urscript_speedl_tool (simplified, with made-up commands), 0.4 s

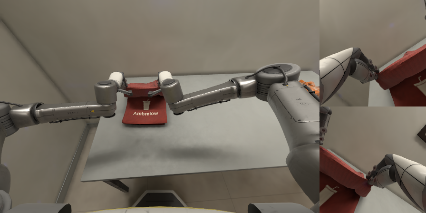R 10 441 548, -5 88 48, -9 -48 87, 0, tips 17 43 135, 30 54 136, 8 56 137, -11 51 131. L -205 441 544, -3 88 48, 5 48 -87, 0, tips 17 -40 135, 28 -52 135, 5 -55 137, -11 -52 132. Base. Head 0 49. Camera 1444, 0 75 66, 100 0 0

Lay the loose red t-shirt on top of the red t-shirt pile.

right: speedl(in_tool([0.009, -0.082, 0.018, 0.00, 0.00, 0.00]), a=5)
right: rq_move(255)
right: set_thumb([0.000, 0.000, 0.000])
right: set_index([0.000, 0.000, 0.000])
right: set_middle([0.000, 0.000, 0.000])
right: set_ring([0.000, 0.000, 0.000])
left: speedl(in_tool([-0.003, 0.082, 0.017, 0.00, 0.00, 0.00]), a=5)
left: rq_move(255)
left: set_thumb([0.000, 0.000, 0.000])
left: set_index([0.000, 0.000, 0.000])
left: set_middle([0.000, 0.000, 0.000])
left: set_ring([0.000, 0.000, 0.000])
set_base([0.000, 0.000, 0.000])
set_head([0.00, 0.00])
